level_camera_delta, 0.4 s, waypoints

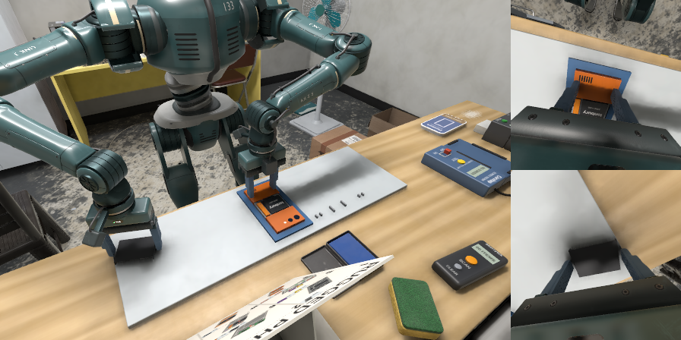R -265 506 382, 0 100 0, -99 0 -17, 88. L 14 495 561, 0 100 0, 87 0 50, 58. Base. Camera 533, 0 61 79, 100 1 0

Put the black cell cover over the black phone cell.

R500499500500500500485 L500502500500500500503 B500501500
